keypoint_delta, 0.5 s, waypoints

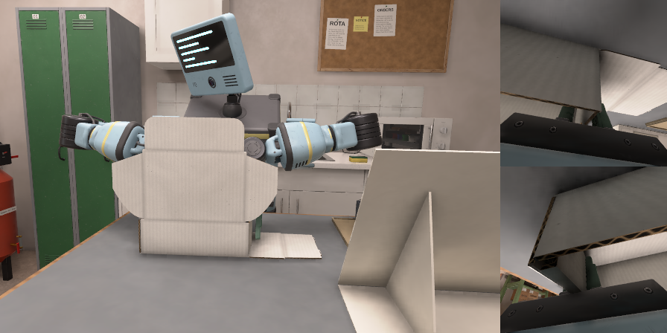R -227 275 713, -2 86 -51, 100 -1 -6, 9. L 6 274 726, -2 86 -51, 100 0 -3, 25. Base. Camera 300, 0 15 99, 100 -2 0

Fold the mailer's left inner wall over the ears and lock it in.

R472497502517500497508497497 L538421483443501500480491499 B500500500
